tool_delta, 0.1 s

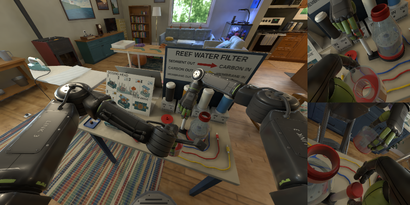R 190 453 402, -2 100 1, -58 0 -82, 40, tips 15 19 124, 24 74 125, 6 74 125, -10 41 66, -21 39 60. L 88 449 230, 16 99 -3, -24 1 -97, 84, tips 15 1 124, 24 -98 126, 6 -98 125, -10 -43 56, -22 -42 51. Base. Head 0 42. Camera 628, -1 67 75, 100 1 0

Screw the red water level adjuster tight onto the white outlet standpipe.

R501499501501501486501t500500500i500500499m500500500r500500500l500500500 L500500500500500500485t500485501i500508502m500506500r499500501l501500500 B500500500
